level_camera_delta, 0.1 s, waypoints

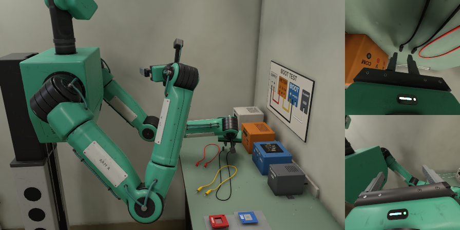R -51 211 1038, -37 7 93, 93 1 37, 110. L 277 672 1392, 14 74 66, -98 1 20, 29. Base. Camera 1530, -1 34 94, 100 2 0

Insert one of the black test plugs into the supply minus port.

R500500500500500500500 L503511496500504500500 B500500500
